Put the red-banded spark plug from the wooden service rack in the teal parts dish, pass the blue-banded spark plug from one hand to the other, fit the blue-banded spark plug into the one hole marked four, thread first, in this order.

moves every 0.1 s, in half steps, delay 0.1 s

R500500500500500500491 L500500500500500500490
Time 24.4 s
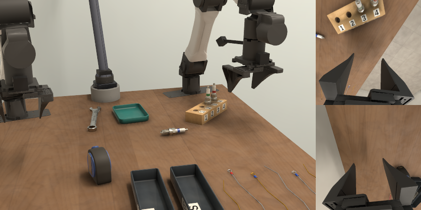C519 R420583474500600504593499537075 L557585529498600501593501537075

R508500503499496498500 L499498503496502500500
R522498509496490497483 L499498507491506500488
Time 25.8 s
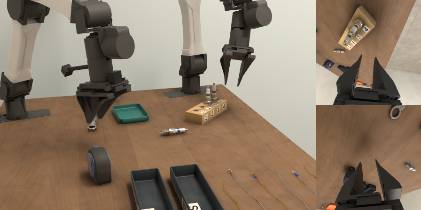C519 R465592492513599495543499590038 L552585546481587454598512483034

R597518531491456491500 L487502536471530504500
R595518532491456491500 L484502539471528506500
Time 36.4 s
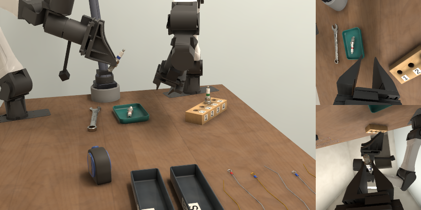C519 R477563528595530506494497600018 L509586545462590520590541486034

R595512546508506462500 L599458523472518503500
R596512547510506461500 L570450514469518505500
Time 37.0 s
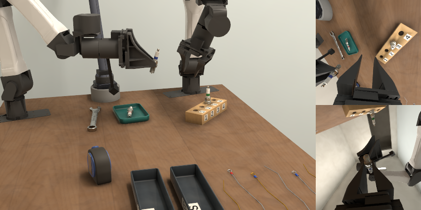C519 R501566539600497502498491600018 L520574546459591501584538460034

R549496526504502478500 L472430490458524506500
R531486513 L469430491459526508500
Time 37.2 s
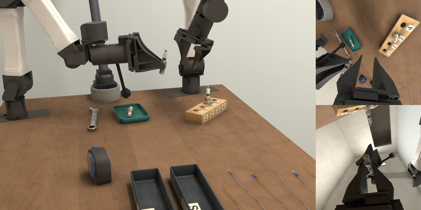C519 R505568542600492501498490600018 L518568545458590493580533450034

L468432494459526508500
L468432490459524508500
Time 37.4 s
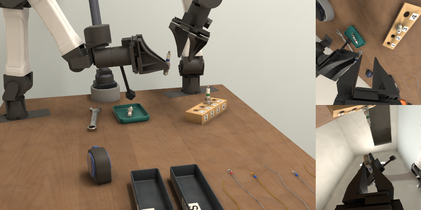C519 R507568542600491501498490599018 L516563544455588485575528440034

R508480503 L467434488461524507500
L470446486468520507500
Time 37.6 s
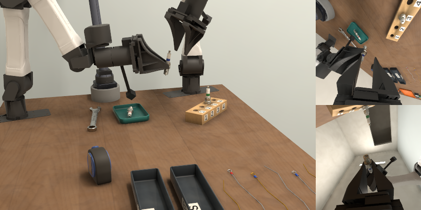C519 R507568542600491501498490599018 L513557544452585479570522432034

L477460489474516506500
L485474492
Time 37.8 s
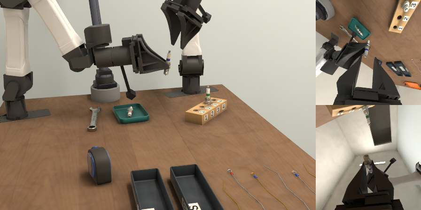C519 R507568542600491501498490599018 L511554543450583475566519427034

hold
hold
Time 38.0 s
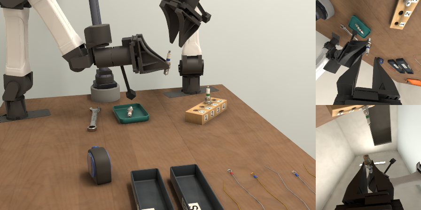C519 R507568542600491501498490599018 L511554543449582474565518426034

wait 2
L492496497496502502500
L490506498498500501500
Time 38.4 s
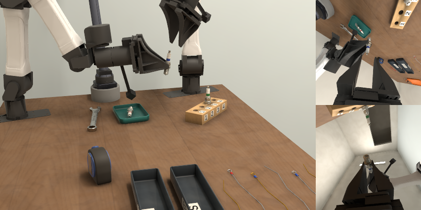C519 R507568542600491501498490599018 L510554542449582474565517426034

L487516497498498501500
L485526497498498501500
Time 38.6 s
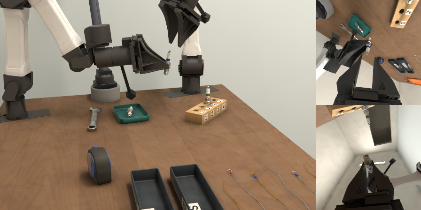C519 R507568542600491501498490599018 L509555542449582474566517427034

L482532496
L479532495496500500500
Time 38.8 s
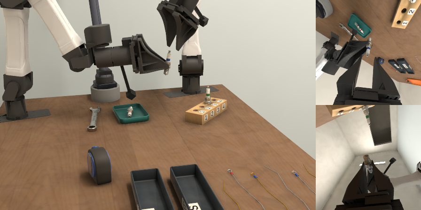C519 R507568542600491501498490599018 L508558541449581473566518427034

L479532495
L479528495496500502500
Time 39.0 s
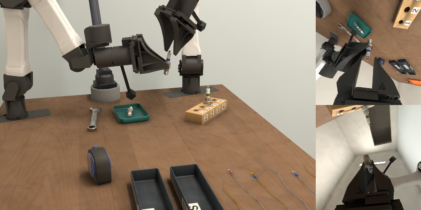C519 R507568542600491501498490599018 L506561541448581472565517426034

L484522495496498502500
L489516497
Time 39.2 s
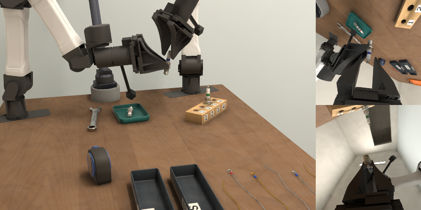C519 R507568542600491501498490599018 L504563540448580472565517426034

L496510500
hold
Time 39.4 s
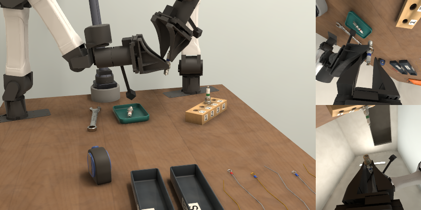C519 R507568542600491501498490599018 L504564540448580471566516427034

L496504502
L496504502500500500466
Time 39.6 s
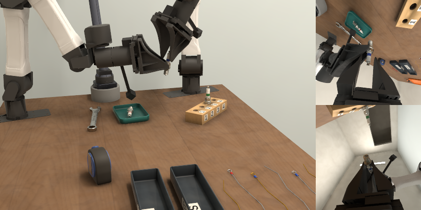C519 R507568542600491501498490599018 L504564540448580471566516427034

hold
hold
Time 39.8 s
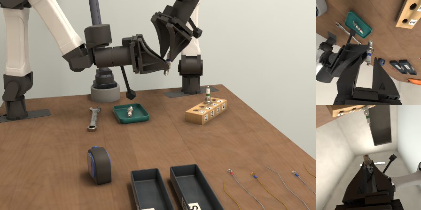C519 R507568542600491501498490599018 L504564540448580471566516427010

hold
hold
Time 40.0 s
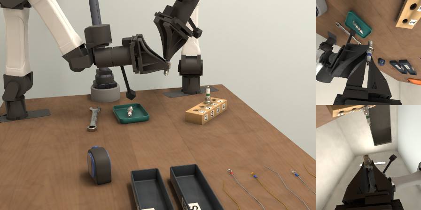C519 R507568542600491501498490599018 L504564540448580471566516427010

hold
R508478503500500491516
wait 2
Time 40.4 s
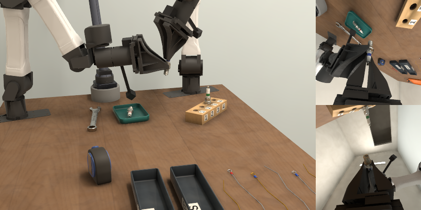C519 R507568542599490501498490599034 L504564540448580471566516427010

hold
R500488500
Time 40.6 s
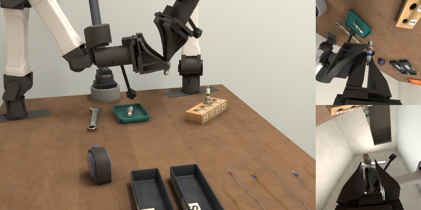C519 R507567542599490501498490599034 L504564540448580471566516427010

R486492498501500497500
R468502503501498502510
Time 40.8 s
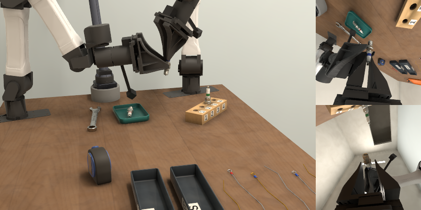C519 R507567542599489501498490600034 L504564540448580471566516427010

R452506516504496507500
R451496527505494511516 L503504505499502498500
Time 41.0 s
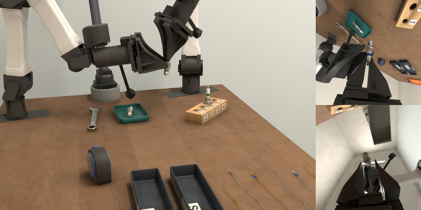C519 R503568543599490502497490599044 L504564540448580471566516427010

R460476536507494514500 L514506515496506497500
R473466552509492518510 L532512527490512494500
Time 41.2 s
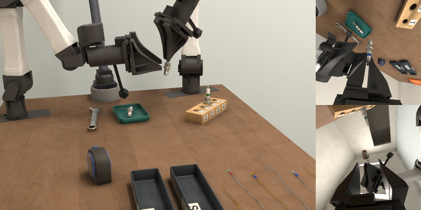C519 R499566545600493503496489599055 L504564540448580471565516426010

R479464565513488525500 L548522536484518490500
R485460568514488527511 L562530542480522488500
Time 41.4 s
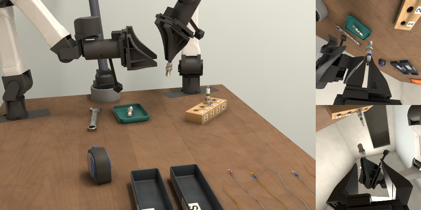C519 R496564552600503508493484599065 L509566544449581470561510422010

R484454566513488525500 L569536548478526484500
R487456558510490520500 L573540550477528485500
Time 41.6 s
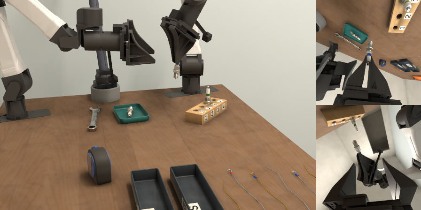C519 R495562556599510511491481598075 L514569546451581469557503418010

R491464543507494514500 L572542553477530485500
R494474528504496507500 L572542549477530485500
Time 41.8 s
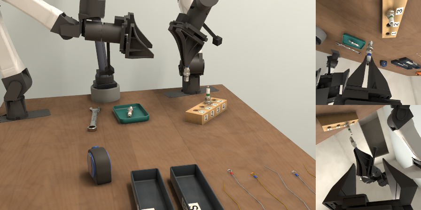C519 R494559562597517515489478597075 L522573551453582467549493413010

L569542539477530485500
L563544526480526488500
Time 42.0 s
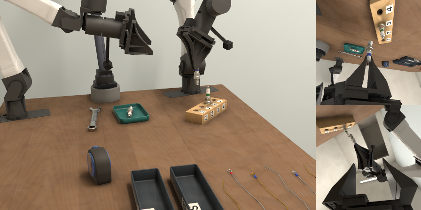C519 R493558564597519516488477597075 L529577555455582466540484410010

R501484502504502498500 L551544512484520490500
L531536504488512495500
